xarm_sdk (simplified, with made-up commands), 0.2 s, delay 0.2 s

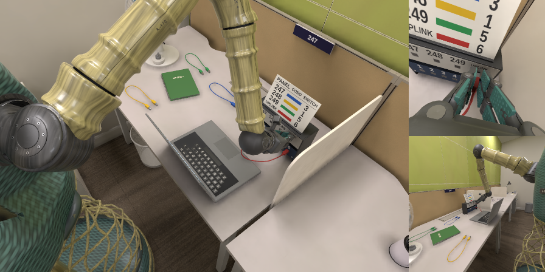R 477 -746 137, 63 -51 -58, -62 -78 0, 13. Base. Camera -178 -601 895, 61 15 -78, 25 -97 1
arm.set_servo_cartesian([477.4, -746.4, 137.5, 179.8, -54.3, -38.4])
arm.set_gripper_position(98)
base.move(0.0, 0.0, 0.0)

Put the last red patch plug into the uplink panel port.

arm.set_servo_cartesian([483.5, -751.1, 137.6, 179.8, -54.3, -38.4])
arm.set_gripper_position(49)
